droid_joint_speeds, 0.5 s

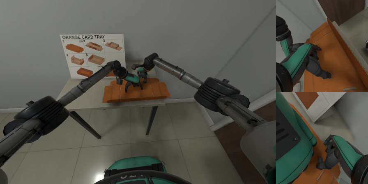R joints 72 20 -68 57 56 -62 15, 652 -100 9, -18 -7 -98, 92 33 -19, 32, tips 16 17 106, 15 86 110, 6 44 75, -10 41 66, -22 39 60. L joints 65 13 -61 62 80 -65 -49, 565 -32 13, 0 0 -100, -12 99 0, 67, tips 17 9 123, 18 -103 125, 6 -43 75, -10 -40 66, -21 -39 60. Torso joints 242. Camera 135 -8 490, 64 -8 -76, -10 -99 1

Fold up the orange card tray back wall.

[0.05, 0.12, -0.05, 0.23, 0.04, -0.09, 0.12, 0.83, 0.000, 0.000, 0.000, 0.004, -0.016, -0.007, 0.000, 0.000, 0.000, 0.000, 0.000, 0.000, 0.000, 0.000, 0.000, 0.00, 0.00, 0.00, 0.00, 0.00, 0.00, 0.00, 0.46, -0.001, -0.002, 0.000, -0.004, 0.001, -0.001, 0.000, 0.000, 0.000, 0.000, 0.000, 0.000, 0.000, 0.000, 0.000, 0.000]
